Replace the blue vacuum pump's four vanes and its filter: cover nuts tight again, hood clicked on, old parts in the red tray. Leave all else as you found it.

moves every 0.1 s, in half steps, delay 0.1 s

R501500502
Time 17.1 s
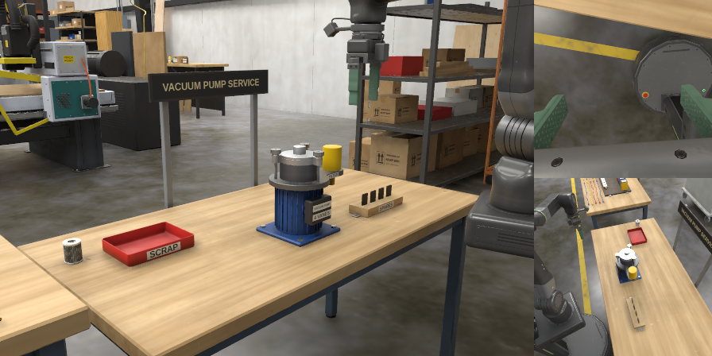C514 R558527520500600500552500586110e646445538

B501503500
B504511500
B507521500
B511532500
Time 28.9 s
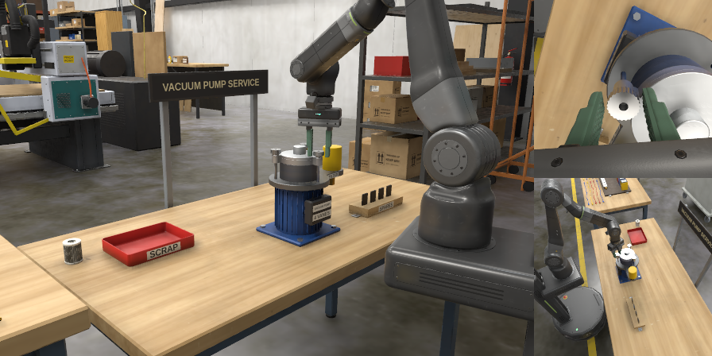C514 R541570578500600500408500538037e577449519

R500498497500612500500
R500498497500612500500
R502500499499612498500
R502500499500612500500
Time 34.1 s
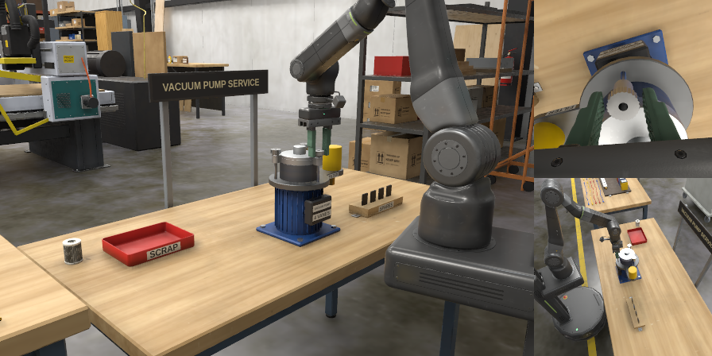C514 R541569578500600500416500446037e577449519

hold
hold
R502498499500546500500
R502498499500592500500
R500500497500610500500
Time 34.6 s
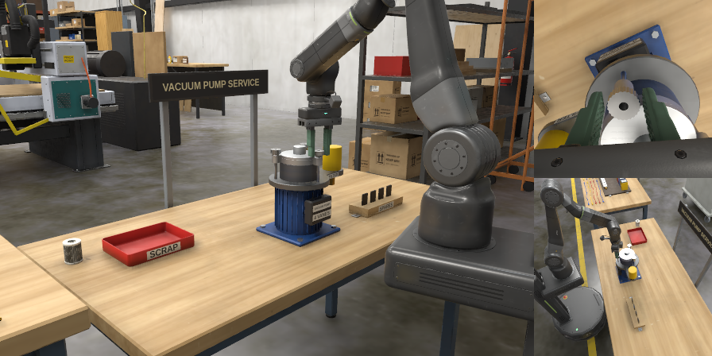C514 R541569578500600500406500467037e577449519

R500500497500612500500
R502500499500612500500
R502498499500612500500
R502498499500612500500
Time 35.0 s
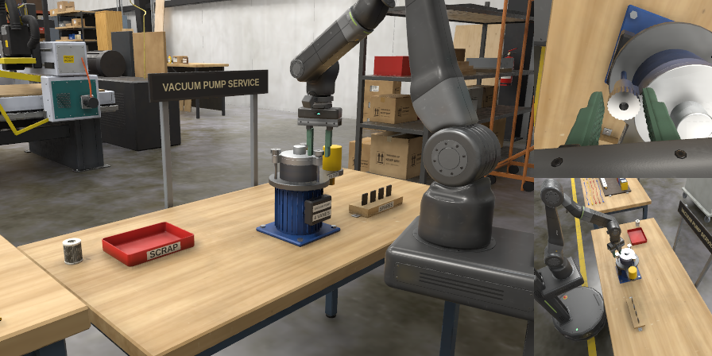C514 R541569578500600500412500548037e577449519

R500498497500612500500
R500500497500612500500
R502500499500612500500
R502498499500610500500
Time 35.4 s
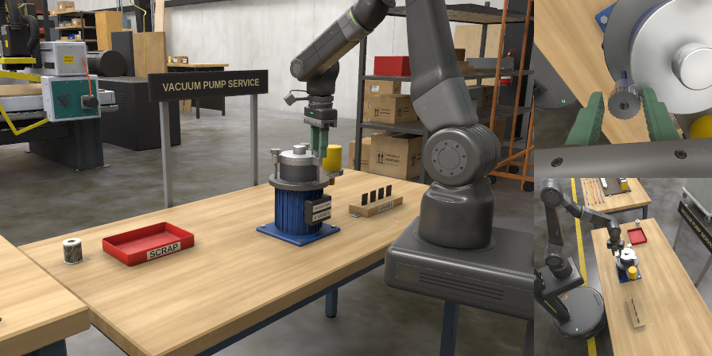C514 R541569578500600500477500597037e577449519

R502498499500610500500
R500500497500612500500
R500500500500612500500
R500498500500612500500
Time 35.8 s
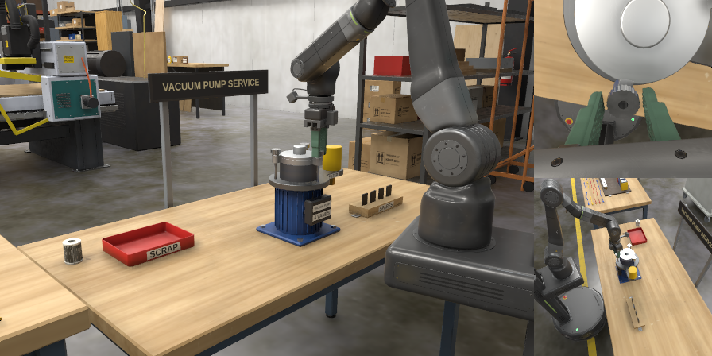C514 R541569578500600500557500583037e578449519

R502498499500612500500
R500498497500612500500
R500500497500612500500
R502500499500612500500
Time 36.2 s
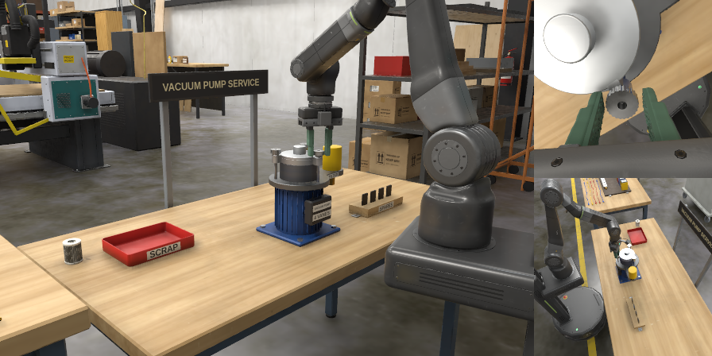C514 R541569578500600500599500513037e577449519

R502500499500610500500
R500498500500610500500
R499498498500612500500
R502498499500612500500
